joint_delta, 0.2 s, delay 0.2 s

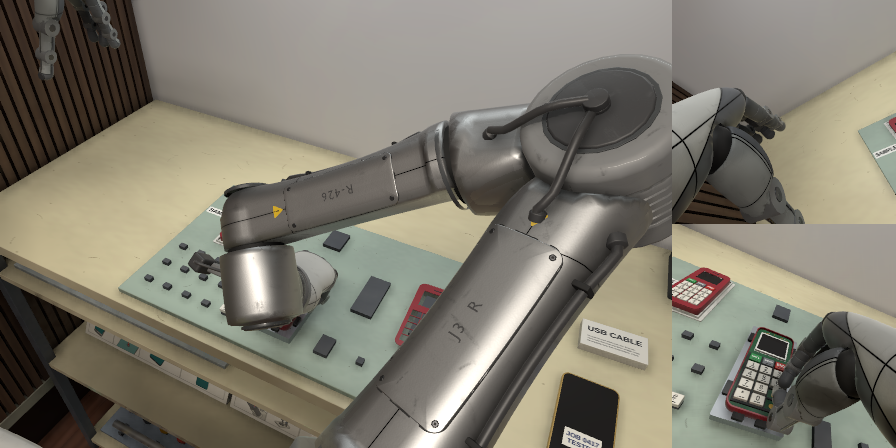R joints 120 55 -105 136 -118 69 -46, 482 -89 47, 13 21 -97, 96 -26 7, 0, tips 18 41 123, 19 60 124, 7 47 75, -11 44 66. L joints 87 68 -34 114 83 -107 60, 595 262 323, 0 0 -100, -100 0 0, 104, tips 9 10 133, 25 -112 135, 7 -113 135, -11 -113 131. Torso joints 556. Camera 25 -299 628, 73 23 -65, 32 -95 2

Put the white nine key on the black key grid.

R496496499499495502503500t500503499i500497498m500500501r500500500
